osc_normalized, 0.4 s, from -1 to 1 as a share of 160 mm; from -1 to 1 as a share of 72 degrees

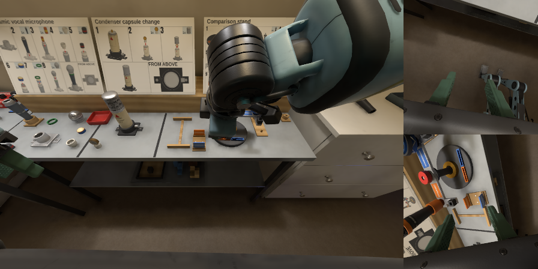R 480 -34 207, 47 2 -88, -88 7 -47, 59. L 334 374 211, 0 1 -100, 5 -100 0, 52. Base. Head 1 49. Camera 218 2 463, 66 1 -75, 2 -100 0

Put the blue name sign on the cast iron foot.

[0.100, 0.124, -0.408, 0.296, -0.144, -0.422, -0.07, 0.000, 0.000, 0.000, 0.000, 0.000, 0.000, 0.05, 0.000, 0.000, 0.000, 0.000, 0.000]
